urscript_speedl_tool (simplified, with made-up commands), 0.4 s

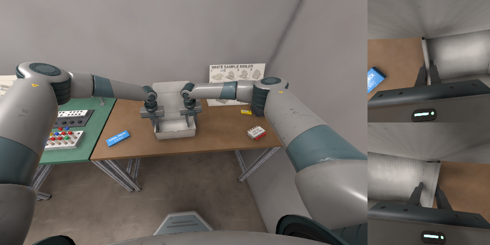R 56 614 543, 11 99 2, 99 -11 12, 39. L -177 617 516, 0 100 1, 99 0 12, 9. Base. Head -4 47. Camera 644, 0 74 67, 100 0 0

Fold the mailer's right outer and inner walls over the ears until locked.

right: speedl(in_tool([0.000, 0.012, -0.002, 0.00, 0.00, 0.00]), a=5)
right: rq_move(241)
left: speedl(in_tool([-0.001, 0.002, -0.001, 0.00, 0.00, 0.00]), a=5)
left: rq_move(246)
set_base([0.000, 0.000, 0.000])
set_head([0.00, 0.00])
